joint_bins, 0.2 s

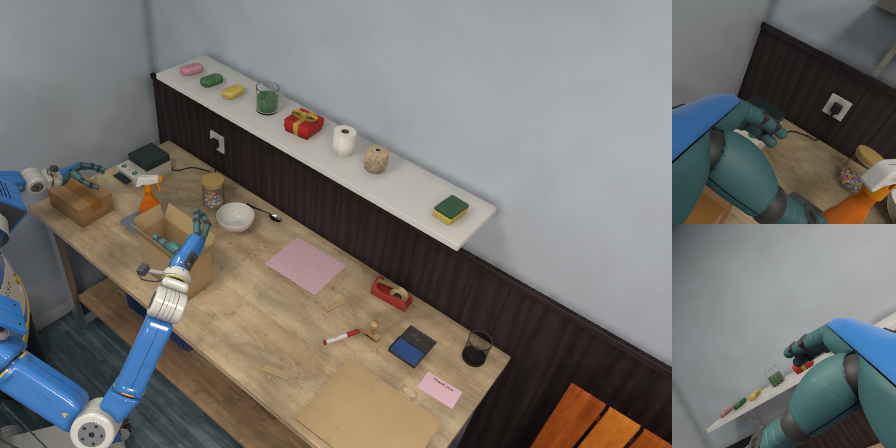R joints 39 39 1 111 -80 46 -133, 544 -89 1386, -16 99 -3, 92 16 35, 96, tips 15 -12 123, 21 106 124, 4 106 125. L joints -50 59 25 95 -120 -4 -94, 358 685 983, 88 -25 -40, -27 -96 -1, 87, tips 16 4 124, 21 -97 126, 4 -98 125. Torso joints 687. Base. Camera 431 -1201 2382, 33 68 -66, 93 -35 10

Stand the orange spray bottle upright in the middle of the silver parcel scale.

128 128 128 128 128 128 128 255 128 128 128 128 128 128 128 128 128 129 129 127 127 128 127 128 232 128 128 128 128 128 128 128 128 128 128 128 128 128
